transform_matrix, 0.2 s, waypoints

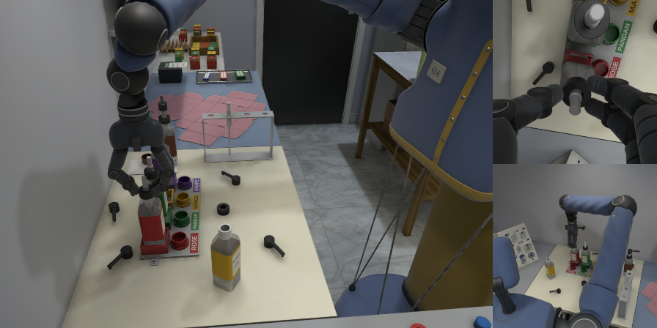R 889 -35 196, 2 0 -100, -100 6 -2, 25, tips 0 -25 176, 15 23 177, -15 23 177. Base. Camera 848 684 710, -22 -80 -55, -96 26 0
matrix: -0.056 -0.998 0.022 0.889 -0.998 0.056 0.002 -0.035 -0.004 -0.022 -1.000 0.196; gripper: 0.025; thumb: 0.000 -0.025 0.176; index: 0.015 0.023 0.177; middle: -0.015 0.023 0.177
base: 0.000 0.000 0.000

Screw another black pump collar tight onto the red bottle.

matrix: -0.488 -0.872 0.018 0.888 -0.873 0.488 -0.009 -0.036 -0.001 -0.020 -1.000 0.194; gripper: 0.010; thumb: 0.000 -0.017 0.174; index: 0.015 0.017 0.176; middle: -0.015 0.018 0.175
